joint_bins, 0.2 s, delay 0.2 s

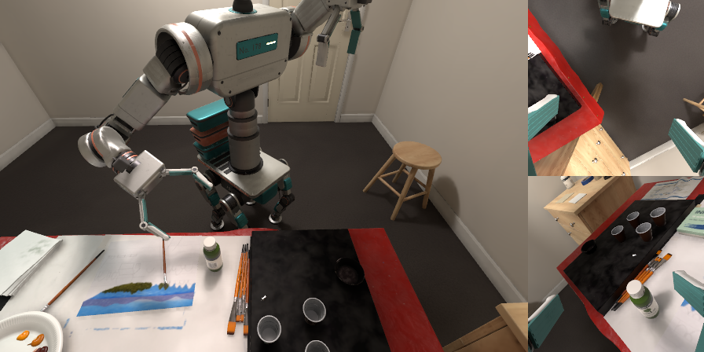R joints -32 36 56 129 -113 72 -30, 433 -533 194, 84 27 -47, 15 -95 -28, 144. L joints 136 -3 -99 65 -91 122 -154, 492 -54 456, 0 0 -100, 0 100 0, 144. Torso joints 241. Camera 821 -686 643, -52 54 -66, 73 69 0

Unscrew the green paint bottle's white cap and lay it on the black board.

127 119 128 126 136 122 106 255 128 128 128 128 128 128 128 255 128
